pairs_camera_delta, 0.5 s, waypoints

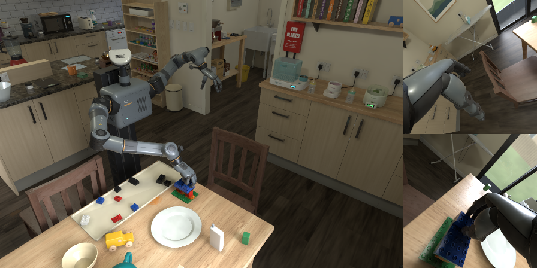R -69 268 1486, 2 85 52, 81 29 -51, 25, tips 18 26 123, 25 68 125, 6 67 124, -14 43 57. L 58 -295 1774, 1 86 52, -91 -21 36, 96, tips 17 13 122, 29 -106 123, 6 -107 125, -18 -107 121. Base. Camera 1106, 0 -85 -52

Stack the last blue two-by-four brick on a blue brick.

R: position x=+2 y=+18 z=+9 grip=-15 thumb thumb_x=+5 thumb_y=+37 thumb_z=-16 index index_x=-2 index_y=-21 index_z=-7 middle middle_x=+0 middle_y=-19 middle_z=-8 ring ring_x=+0 ring_y=+0 ring_z=+0 | L: position x=+0 y=+1 z=+0 rotation rx=+0.0 ry=+0.5 rz=+0.5 | base forward=+0 left=+0 turn_left=+0.0
